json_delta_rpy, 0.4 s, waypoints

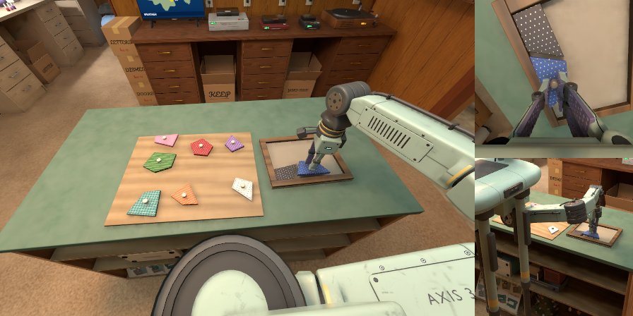R 579 -292 56, -1 0 -100, 96 -29 -1, 12. Base. Head -5 51. Camera 232 -7 542, 63 -6 -78, -9 -100 0

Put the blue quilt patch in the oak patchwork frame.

{"arm": {"position": {"x": -0.2, "y": 0.1, "z": -14.5}, "rotation": {"roll": -0.1, "pitch": -0.2, "yaw": 0.0}, "grip": 0.09}}
